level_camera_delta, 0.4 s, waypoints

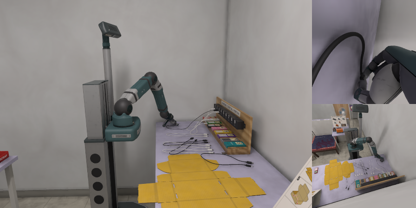R 183 577 1852, 76 63 17, -21 0 98, 0, tips 18 35 106, 19 56 108, 6 45 63. Base. Camera 580, -1 20 98, 100 3 0

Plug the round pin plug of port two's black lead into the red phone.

R504497500500500499501t501512494i502489494m500500500
